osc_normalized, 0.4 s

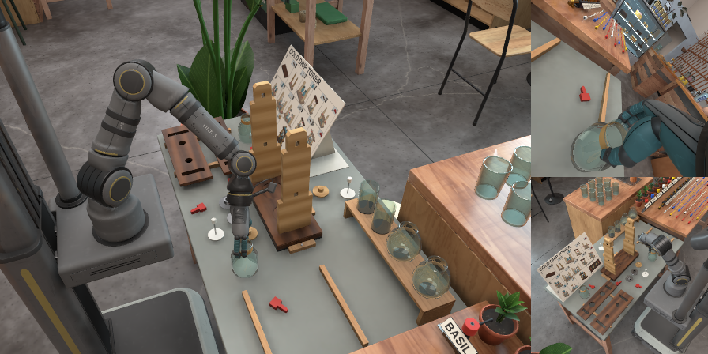R 348 -188 107, 0 -1 -100, -47 -89 0, 38, tips 13 13 105, 18 63 105, 3 64 105. Base. Camera 169 -904 1011, 24 70 -67, 94 -34 -3

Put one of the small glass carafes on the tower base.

[0.064, 0.280, 0.179, -0.008, 0.103, 0.390, 0.42, 0.000, 0.000, 0.000, 0.000, 0.000, 0.000, 0.000, 0.000, 0.000, 0.000, 0.000, 0.000]
